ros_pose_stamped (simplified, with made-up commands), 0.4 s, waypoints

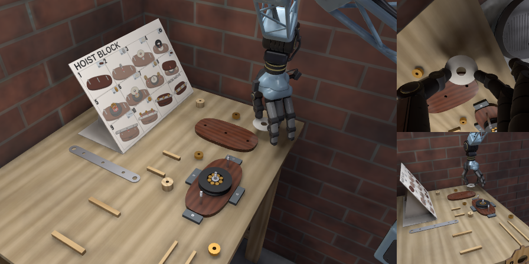R 623 -89 71, 1 -1 -100, -95 33 -2, 44, tips 0 -35 176, 30 95 176, 0 32 179, -30 94 176. Camera 160 644 688, 56 -54 -63, -68 -73 2
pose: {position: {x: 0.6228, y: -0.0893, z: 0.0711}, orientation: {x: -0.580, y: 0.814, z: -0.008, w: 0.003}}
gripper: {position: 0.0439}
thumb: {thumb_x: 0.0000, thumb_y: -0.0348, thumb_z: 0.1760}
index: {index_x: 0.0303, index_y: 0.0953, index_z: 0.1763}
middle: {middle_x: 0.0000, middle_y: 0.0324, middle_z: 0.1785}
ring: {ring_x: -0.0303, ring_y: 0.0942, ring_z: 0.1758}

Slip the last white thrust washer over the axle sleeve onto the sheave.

pose: {position: {x: 0.6053, y: 0.0014, z: 0.1107}, orientation: {x: -0.688, y: 0.726, z: -0.005, w: 0.001}}
gripper: {position: 0.0295}
thumb: {thumb_x: 0.0000, thumb_y: -0.0266, thumb_z: 0.1742}
index: {index_x: 0.0303, index_y: 0.0956, index_z: 0.1760}
middle: {middle_x: 0.0000, middle_y: 0.0197, middle_z: 0.1755}
ring: {ring_x: -0.0303, ring_y: 0.0951, ring_z: 0.1756}
